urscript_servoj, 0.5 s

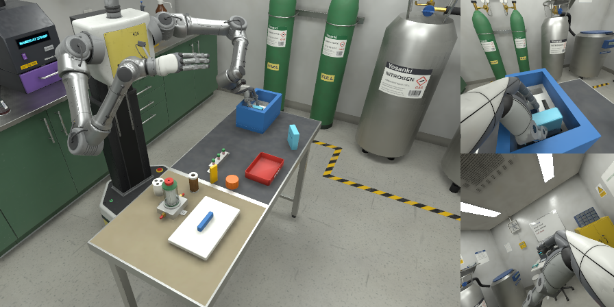R joints 37 30 -6 126 -133 54 -109, 566 -13 500, 24 94 -25, 90 -12 41, 104, tips 9 -10 133, 25 112 135, 7 113 135, -11 113 131. L joints 53 73 -75 116 -143 98 -7, 526 437 113, 50 10 -86, 20 -98 0, 26, tips 14 -20 134, 16 -78 136, 7 -47 73, -11 -45 67. Torso joints 751. Base. Camera 1391 -816 937, -51 62 -60, 77 64 0
servoj([0.6504, 0.5237, -0.1061, 2.2025, -2.3211, 0.9427, -1.8946]) # right
rq_move(0) # right
set_thumb([0.009, -0.010, 0.133]) # right
set_index([0.025, 0.112, 0.135]) # right
set_middle([0.007, 0.113, 0.135]) # right
set_ring([-0.011, 0.113, 0.131]) # right
servoj([0.9215, 1.2707, -1.3075, 2.0225, -2.5044, 1.7149, -0.1178]) # left
rq_move(192) # left
set_thumb([0.014, -0.020, 0.134]) # left
set_index([0.016, -0.078, 0.136]) # left
set_middle([0.007, -0.047, 0.073]) # left
set_ring([-0.011, -0.045, 0.067]) # left
set_torso([0.751])
set_base([0.000, 0.000, 0.0000])

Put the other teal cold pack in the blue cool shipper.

servoj([0.6510, 0.5234, -0.1065, 2.2015, -2.3212, 0.9427, -1.8948]) # right
servoj([0.9951, 1.3506, -1.2806, 2.0852, -2.4723, 1.6831, -0.2454]) # left
rq_move(170) # left
set_thumb([0.013, -0.015, 0.134]) # left
set_index([0.016, -0.084, 0.136]) # left
set_middle([0.007, -0.047, 0.081]) # left
set_ring([-0.011, -0.044, 0.071]) # left
set_base([0.000, 0.000, -0.0003])
